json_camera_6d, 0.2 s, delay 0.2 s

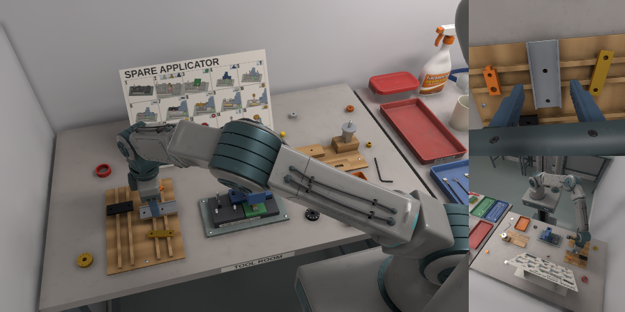R -209 122 1030, 2 70 72, 24 69 -68, 55. Base. Camera 1677, -2 -69 -72
{"arm": {"position": [-0.209, 0.122, 1.030], "rotation": [0.970, -0.189, 0.152, 0.242, 0.693, -0.679], "gripper": 0.055}, "base": [0.000, 0.000, 0.000]}

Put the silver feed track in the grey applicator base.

{"arm": {"position": [-0.209, 0.137, 1.048], "rotation": [0.972, -0.178, 0.151, 0.233, 0.699, -0.676], "gripper": 0.056}, "base": [0.000, 0.000, 0.000]}
